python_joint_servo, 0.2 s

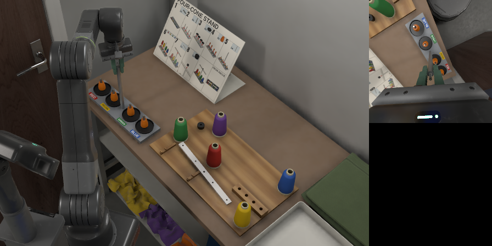R joints -17 35 68 0 77 162, 603 98 223, 0 0 -100, -58 82 0, 15. Torso joints 418. Base. Camera -595 -490 1469, 63 18 -76, 28 -96 1
arm.servo_j([-0.297, 0.616, 1.184, 0.000, 1.342, 2.823])
arm.gripper.move(0.015)
torso.move(0.418)
base.move(0.000, 0.000, 0.000)

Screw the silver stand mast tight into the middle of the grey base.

arm.servo_j([-0.297, 0.617, 1.182, 0.000, 1.344, 2.824])
arm.gripper.move(0.025)
